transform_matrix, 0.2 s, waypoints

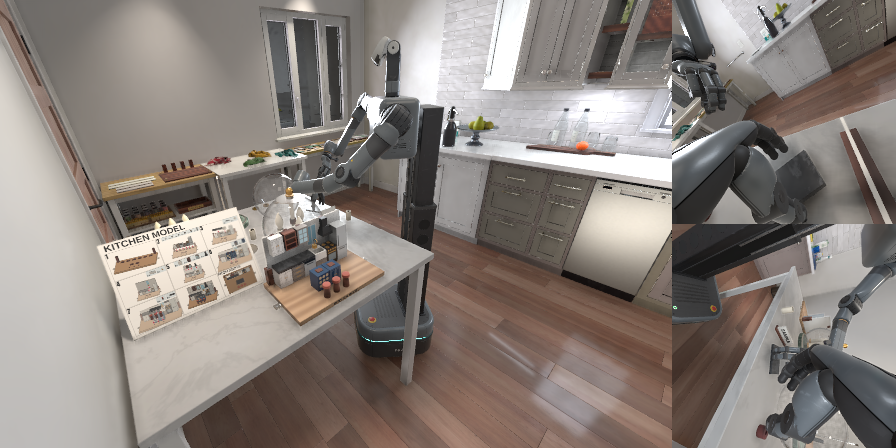R 398 -388 988, 62 18 -77, -29 96 0, 44, tips 17 16 124, 26 77 125, 6 77 125, -13 40 67. L 421 -162 893, -1 -1 -100, 49 87 -1, 71, tips 17 -3 124, 28 -90 125, 6 -91 124, -13 -40 67. Base. Camera 372 1336 1524, -3 -89 -45, -100 6 -5
right matrix: -0.733 -0.286 0.617 0.398 -0.222 0.958 0.181 -0.388 -0.643 -0.004 -0.765 0.988; gripper: 0.044; thumb: 0.017 0.016 0.124; index: 0.026 0.077 0.125; middle: 0.006 0.077 0.125; ring: -0.013 0.040 0.067
left matrix: -0.869 0.495 -0.007 0.421 0.495 0.869 -0.009 -0.162 0.001 -0.012 -1.000 0.893; gripper: 0.071; thumb: 0.017 -0.003 0.124; index: 0.028 -0.090 0.125; middle: 0.006 -0.091 0.124; ring: -0.013 -0.040 0.067
base: 0.000 0.000 0.000

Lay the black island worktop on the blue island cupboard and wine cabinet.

right matrix: -0.733 -0.286 0.617 0.397 -0.221 0.958 0.182 -0.388 -0.643 -0.004 -0.766 0.987; thumb: 0.017 0.017 0.124; ring: -0.013 0.040 0.066
left matrix: -0.870 0.494 -0.009 0.421 0.494 0.870 -0.013 -0.163 0.001 -0.016 -1.000 0.870; index: 0.027 -0.090 0.125
